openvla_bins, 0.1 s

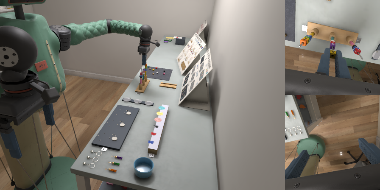R -259 96 495, -5 87 49, -23 46 -86, 110. L 11 -218 1405, -4 88 48, -24 46 -85, 12. Base. Camera 1526, 4 -87 -48

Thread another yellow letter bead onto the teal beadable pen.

128 128 128 128 128 128 255 128 129 129 128 128 128 20 128 128 128
